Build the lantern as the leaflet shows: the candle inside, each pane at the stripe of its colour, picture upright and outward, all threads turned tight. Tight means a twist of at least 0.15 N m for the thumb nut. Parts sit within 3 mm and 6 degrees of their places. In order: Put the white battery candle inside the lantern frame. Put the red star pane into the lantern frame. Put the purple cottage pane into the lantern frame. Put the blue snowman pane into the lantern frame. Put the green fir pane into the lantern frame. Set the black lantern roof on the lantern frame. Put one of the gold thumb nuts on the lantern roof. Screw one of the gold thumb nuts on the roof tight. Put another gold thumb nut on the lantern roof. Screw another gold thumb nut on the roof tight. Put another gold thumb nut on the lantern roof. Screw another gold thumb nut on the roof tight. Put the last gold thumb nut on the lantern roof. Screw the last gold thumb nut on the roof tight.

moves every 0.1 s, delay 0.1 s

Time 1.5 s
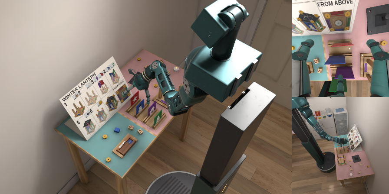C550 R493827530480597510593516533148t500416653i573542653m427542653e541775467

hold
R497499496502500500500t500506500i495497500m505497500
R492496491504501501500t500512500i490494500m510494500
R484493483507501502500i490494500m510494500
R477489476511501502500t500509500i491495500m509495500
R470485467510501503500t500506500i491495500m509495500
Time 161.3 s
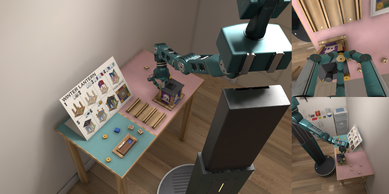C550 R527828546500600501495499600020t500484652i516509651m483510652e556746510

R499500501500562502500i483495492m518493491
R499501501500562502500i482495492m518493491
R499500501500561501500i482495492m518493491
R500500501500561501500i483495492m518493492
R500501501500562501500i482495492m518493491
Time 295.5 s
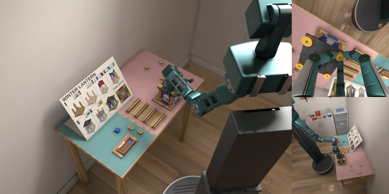C550 R545828532499600501431500428020t500481652i515509652m484509652e569766464

R500500500499558501500t500505498m506496497
R500500501499558500500i494496497m506497497
R500500501499559500500t500505498i495497498m505497498
R500500500499559500500t500504498
R500500500499558501500m504497498
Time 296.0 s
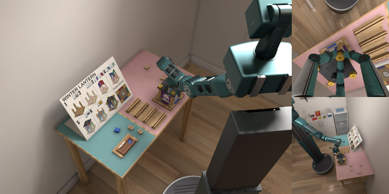C550 R545828532499600501403499523021t500481652i515509652m484509652e561752481

R501500500499558501500
R501500500499558501500t500505498m505497497
R501500500499559501500t500506497i493495496m507495496
R501500500500559501500t500507497i491495495m508495496
R501500500500558501500t500508497i490494495m509494496
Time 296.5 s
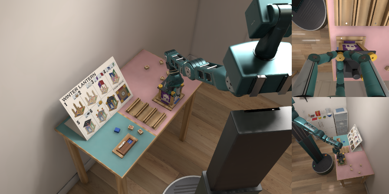C550 R545828533500600501470499595021t500481652i515509652m484510652e563741495

R501500499500558501500t500510496i488493494m511493495
R501500499500559501500i487492493m513492494
R500500499500559501500i487492493m512493494
R500500499500558501500t500508496i489493494m510494495
R500500499500558501500t500507497i490494495m509494496
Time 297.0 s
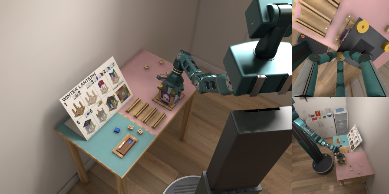C550 R545828533500600501567499575020t500481652i515509652m484509652e575756483

R500500499500559501500i491494495m508495496
R500500499501559501500t500506497
R500500499501559500500m508495496
R500500499501559500500i492495496
R500500499501558500500t500507497i490494495m508495496
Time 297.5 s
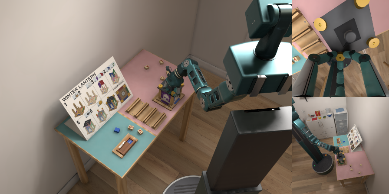C550 R545828533500600499598500481020t500481652i515509652m484509652e581767466

R499500499502554500500t500509496i488493494m510494495
R499500500502536500500t500510496i487492493m511493494
R499500500502515500500
hold
hold
